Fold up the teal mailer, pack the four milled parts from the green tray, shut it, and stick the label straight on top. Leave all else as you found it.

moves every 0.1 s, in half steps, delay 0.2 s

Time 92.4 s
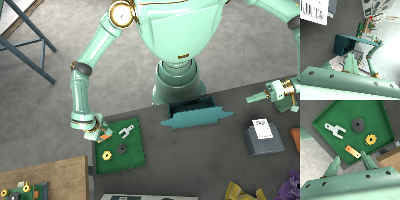C565 R414711305500600500487500401063e396676373 L576698330410542486458409496000e638671409

R480514499500444500500
R489508498500460500500
R493504499500478500500
R496502499499490502500
R499500502
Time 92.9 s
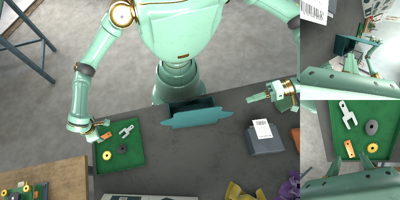C565 R408715304500600500541500409055e398679374 L576698330410542486458409496000e638671409

R500500503500500500500
hold
R500506500500500500497
R500544500500500500497e522532506
R500578503e538552512
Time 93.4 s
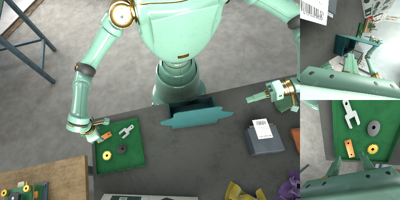C565 R408716304500600500545500411055e398679374 L576698330410542486458409496000e638671409

R500568503
R500538503
R500522503
R500516500
R500514500
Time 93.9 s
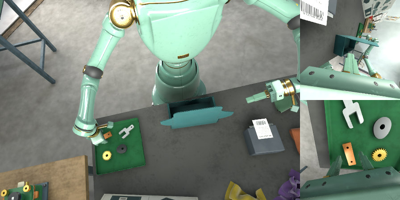C565 R408730304500600500545500411052e404688376 L576698330410542486458409496000e638671409

R500510500
R500506500
hold
hold
R500498503500500500492
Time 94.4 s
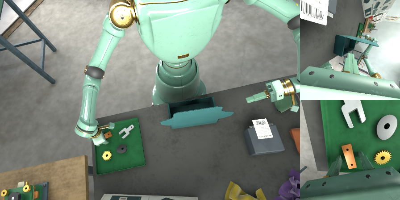C565 R408733304500600500545500411052e405689376 L576698330410542486458409496000e638671409

hold
R500498500500500500492
hold
R500500500500500500492
hold
